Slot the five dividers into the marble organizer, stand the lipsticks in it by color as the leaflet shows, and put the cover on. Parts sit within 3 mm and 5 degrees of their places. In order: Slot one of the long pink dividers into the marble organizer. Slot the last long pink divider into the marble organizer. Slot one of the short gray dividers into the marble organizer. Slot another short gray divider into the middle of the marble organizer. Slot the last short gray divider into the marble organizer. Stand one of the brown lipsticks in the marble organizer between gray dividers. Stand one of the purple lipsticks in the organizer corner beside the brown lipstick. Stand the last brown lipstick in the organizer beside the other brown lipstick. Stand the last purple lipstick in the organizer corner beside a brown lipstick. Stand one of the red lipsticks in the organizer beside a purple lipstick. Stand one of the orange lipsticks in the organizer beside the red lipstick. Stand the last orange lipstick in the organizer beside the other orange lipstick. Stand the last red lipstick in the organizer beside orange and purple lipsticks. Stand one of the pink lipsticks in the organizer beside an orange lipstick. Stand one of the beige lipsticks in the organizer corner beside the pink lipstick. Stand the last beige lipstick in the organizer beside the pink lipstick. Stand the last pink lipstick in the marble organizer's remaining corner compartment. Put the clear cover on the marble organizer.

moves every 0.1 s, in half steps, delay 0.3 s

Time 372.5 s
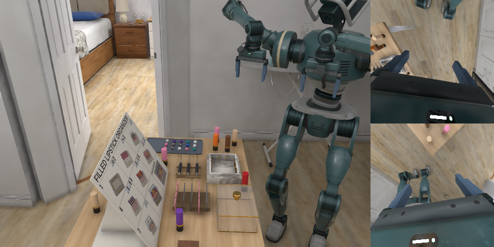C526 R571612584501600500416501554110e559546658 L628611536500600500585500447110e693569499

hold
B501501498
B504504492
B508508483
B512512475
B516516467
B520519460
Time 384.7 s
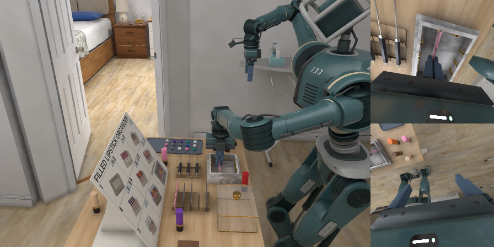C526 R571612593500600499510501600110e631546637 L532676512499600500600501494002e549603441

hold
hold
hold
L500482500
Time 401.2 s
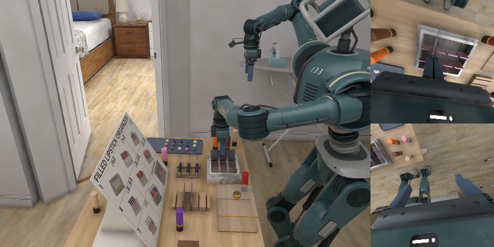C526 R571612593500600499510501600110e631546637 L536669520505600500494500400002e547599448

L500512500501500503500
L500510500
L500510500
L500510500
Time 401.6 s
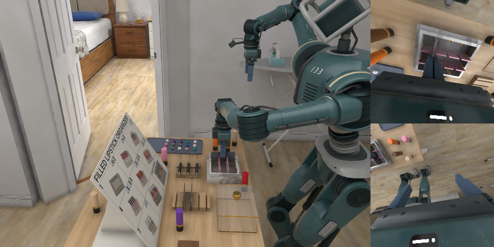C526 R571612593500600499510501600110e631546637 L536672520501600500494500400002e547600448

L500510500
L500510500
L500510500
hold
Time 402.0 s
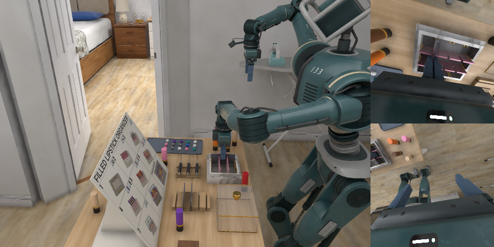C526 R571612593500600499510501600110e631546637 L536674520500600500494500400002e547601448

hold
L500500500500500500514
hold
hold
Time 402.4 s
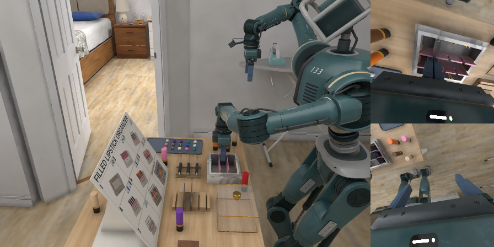C526 R571612593500600499510501600110e631546637 L536676520500600500494500400002e547602448

hold
hold
L500482500
L499460497
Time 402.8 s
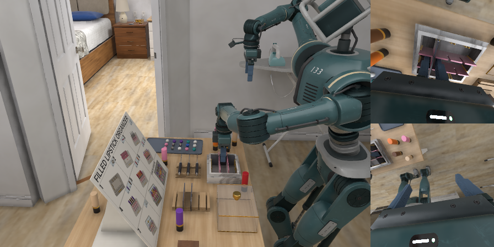C526 R571612593500600499510501600110e631546637 L536676520500600500494500400016e547602448

L489436480500490500500
L474422457500476500503
L458436433500454500500
L449464418498434499500
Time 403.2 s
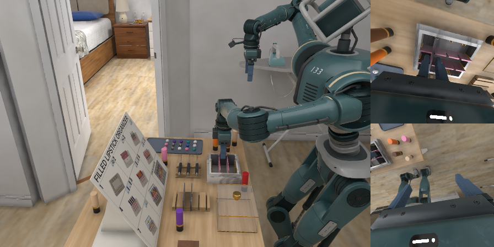C526 R571612593500600499510501600110e631546637 L536671520500600500494500400016e547600447

L449486414499424497500
L453496420500422500500
L456500423500422500500e518492456
L455500425500422500500
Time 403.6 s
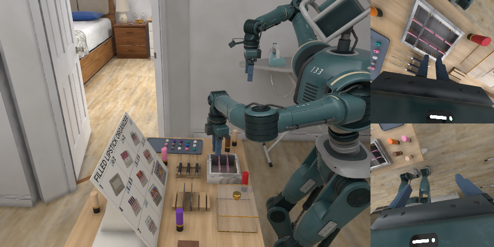C526 R571612593500600499510501600110e631546637 L528659507499600500526500404019e550593435

L453500424498422499500
L452502422498422499500
L449510414500426500500
L446518411500432500500
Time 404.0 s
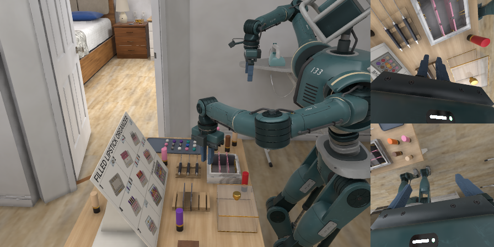C526 R571612593500600499510501600110e631546637 L518658490500600501576501435019e554592424

L459528431498456499500
L476536460497480501500
L490528483
hold
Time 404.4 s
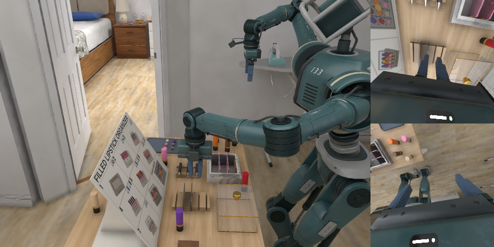C526 R571612593500600499510501600110e631546637 L505661470501600501599499490019e558593417

L500500500
hold
hold
L499512497
L498526495
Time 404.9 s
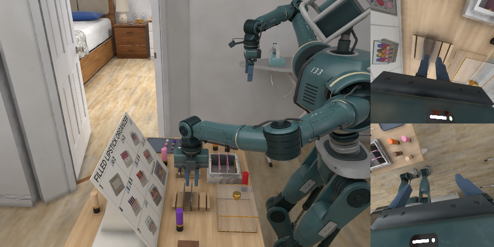C526 R571612593500600499510501600110e631546637 L503665466500600500600500494019e558596417

L499540493501500503500
L499544493501500503495
L499538493
L499526497
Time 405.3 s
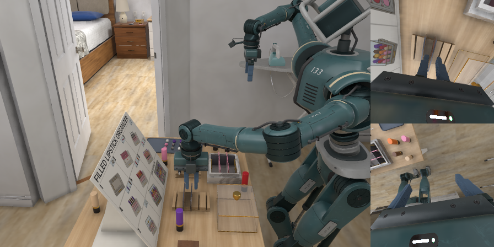C526 R571612593500600499510501600110e631546637 L503669465500600500600500494019e558597417

L499514502
hold
hold
L500498500500500500486
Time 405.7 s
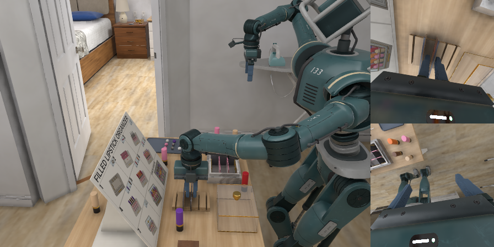C526 R571612593500600499510501600110e631546637 L503676464499600500600501494014e559600417

L500500500
hold
hold
hold
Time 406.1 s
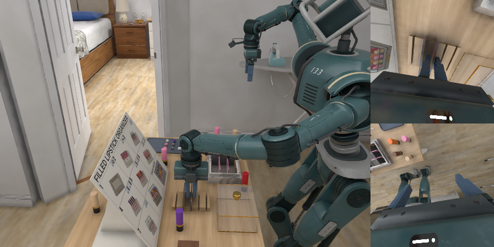C526 R571612593500600499510501600110e631546637 L503676465499600500600501494007e559601418

hold
L500482500
L502460501
L506432507500502500500
L512414518500510500500
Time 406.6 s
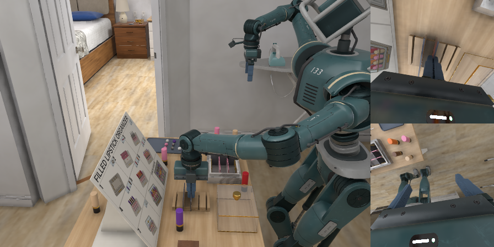C526 R571612593500600499510501600110e631546637 L503676465499600500600501494002e559601418

L525414539500534500500e499458497
L541428558498558499500e492462508
L547452569498570499500e489476517
L547476569501574498500e487490521
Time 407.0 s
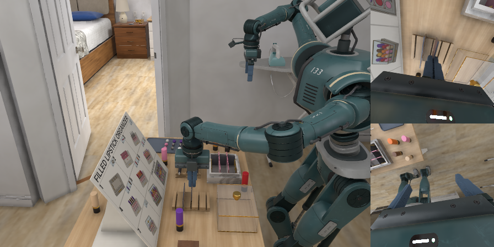C526 R571612593500600499510501600110e631546637 L504663466499600500600501491002e559595416

L546490567501574498500e486494523
L544496566500574500500
L544500566500574500500
L546502567501574498500
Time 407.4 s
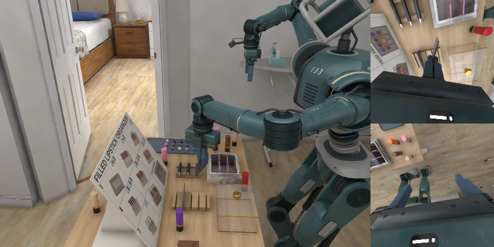C526 R571612593500600499510501600110e631546637 L514652480499600500584501445002e557589418

L549504570501574498500
L551510575500572500500
L551528575500560500500
L546544567500544500500
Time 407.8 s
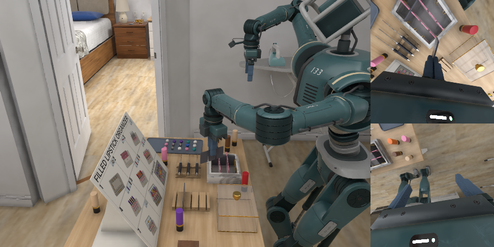C526 R571612593500600499510501600110e631546637 L524651494499600500541500409002e554589425

L530548543501524498500
L511542515
L501524503
hold
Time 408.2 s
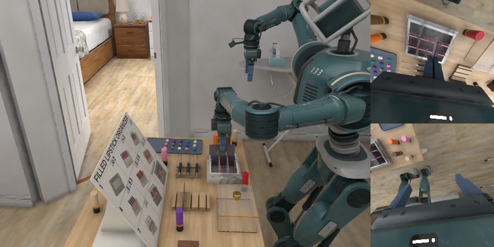C526 R571612593500600499510501600110e631546637 L535657510499600500497500400002e549592437

hold
hold
hold
hold
hold
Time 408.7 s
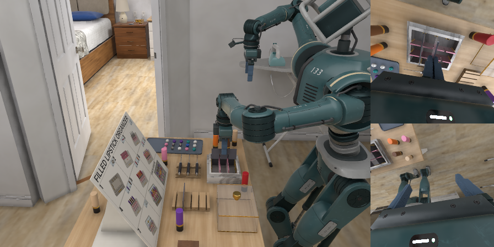C526 R571612593500600499510501600110e631546637 L536663512500600500494500400002e549596439

L501502498
L499504497
L498506499499500497500
L500508500500500496500
L500508500500500496500
L500508500500500496500
L500508500500500496500
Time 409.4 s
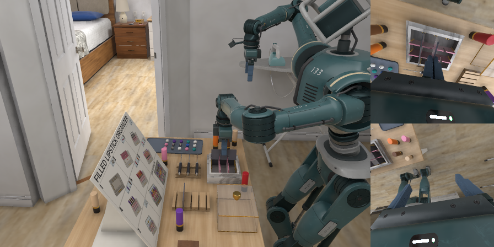C526 R571612593500600499510501600110e631546637 L536663512501600500494500400002e549596439

L500510500500500496500
L500510500
L500510500
L499510502
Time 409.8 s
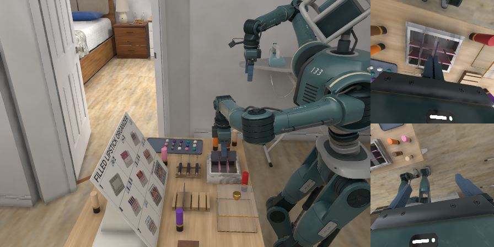C526 R571612593500600499510501600110e631546637 L536665512504600500494500400002e549597439

L497510501
L497510501
L500510500501500503500
L500510500501500507500
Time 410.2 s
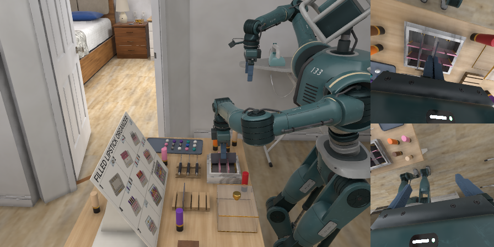C526 R571612593500600499510501600110e631546637 L536668512505600500494500400002e549599440

L501510498
L500512500500500504500
L500512500500500504500
L500512500500500504500
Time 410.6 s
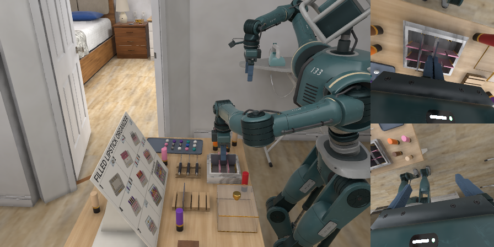C526 R571612593500600499510501600110e631546637 L536670512503600500494500400002e549599440

L501510498
L500510500
L500512500
L500512500
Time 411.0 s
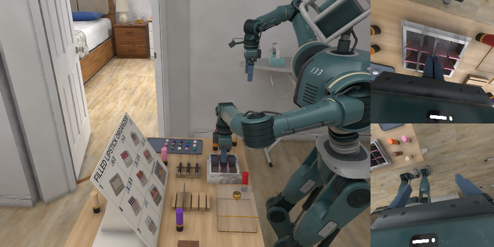C526 R571612593500600499510501600110e631546637 L536672512499600501494501400002e549600439

L500510500
L500508500
hold
L500502500
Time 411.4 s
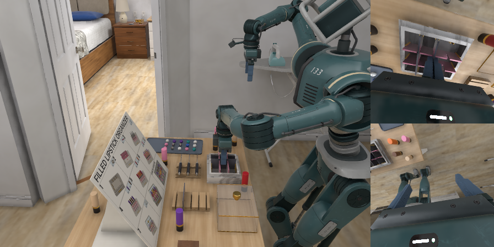C526 R571612593500600499510501600110e631546637 L536675512499600501494501400002e549602439

hold
hold
L500500500500500500514
hold
hold
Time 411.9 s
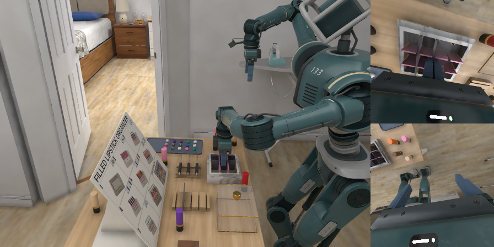C526 R571612593500600499510501600110e631546637 L536676512499600501494501400002e549602440

hold
R500500500500500500460 L500498500
R507508514500506500460 L500482500
R515520532500516500460 L501460498e498472495
